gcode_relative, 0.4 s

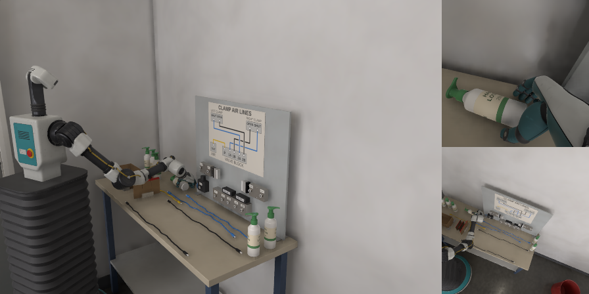R 608 -411 33, 25 49 -83, 88 -47 -1, 66, tips 15 6 125, 21 88 126, 4 87 126, -13 88 122, -28 90 109. Base. Camera -1090 -1568 809, 85 45 -26, 47 -88 0

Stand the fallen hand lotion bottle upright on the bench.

G91 G1 X7.4 Y15.3 Z33.4 A-7.4 B4.1 C0.2 S66.9
